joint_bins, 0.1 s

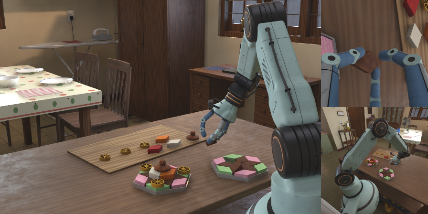R joints 142 46 97 47 58 -34, -375 -431 73, 33 -41 -85, -76 -65 2, 34, tips 0 -28 147, 15 8 143, -25 17 147. Torso joints 154. Base. Camera 846 243 551, -78 -57 -25, -59 81 -1

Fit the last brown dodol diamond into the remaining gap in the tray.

136 126 141 140 130 99 34 128 128 128 128 128 128 128 128 128 128 128 128 128
